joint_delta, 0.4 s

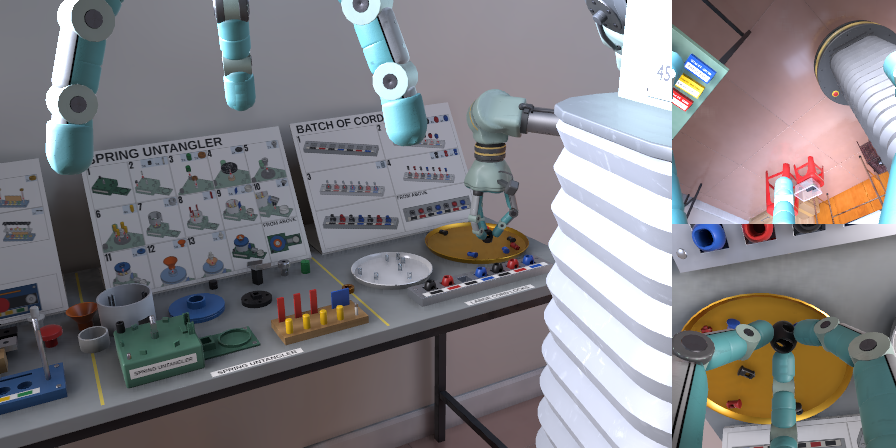R joints -41 31 55 104 90 -117 28, 74 -603 71, 0 0 -100, 92 -39 0, 18, tips 0 -17 146, 15 9 146, -14 8 147. L joints 122 37 -109 80 -105 118 -90, 538 260 497, 0 0 -100, 0 -100 0, 142, tips 0 82 147, 71 -41 147, -71 -41 147. Torso joints 471. Base. Camera 536 581 553, -12 -93 -34, -99 15 -5

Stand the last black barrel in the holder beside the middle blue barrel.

R533513362639492455454485t500502499i496499499m503498499 L501500500499500501499500 T499 B500500500
